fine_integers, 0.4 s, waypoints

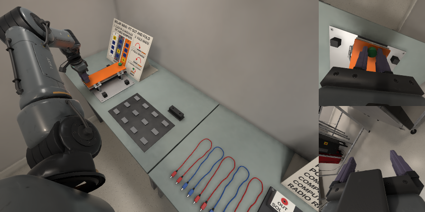R -416 -257 949, -78 -20 -59, 15 86 -49, 94. L -35 854 876, 0 0 -100, -55 83 0, 24. Base. Head 72 52. Camera 184 71 1462, 20 59 -78, 95 -32 0
-41641,-25687,94933,-4465,-22029,4975,9400,-3479,85377,87571,-9055,30079,-62,2426,0,0,0,12479,9018

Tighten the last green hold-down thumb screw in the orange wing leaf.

-41636,-25682,94936,-4464,-22029,4975,9400,-3577,85389,87566,3196,31259,-59,1437,1,-4,0,12471,9018
